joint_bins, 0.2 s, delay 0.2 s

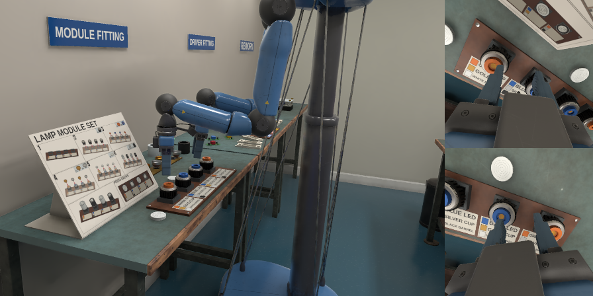R joints -46 0 105 -4 -98 27, 354 46 906, 13 4 -99, 30 -95 0, 49. L joints 8 -2 107 0 -105 5, 418 265 903, 0 0 -100, 23 -97 0, 51. Torso joints 779. Base. Camera 94 1486 1314, 11 -96 -25, -99 -12 4

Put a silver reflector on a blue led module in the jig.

154 122 133 132 123 102 171 104 139 111 128 134 180 168 128 128 128 128
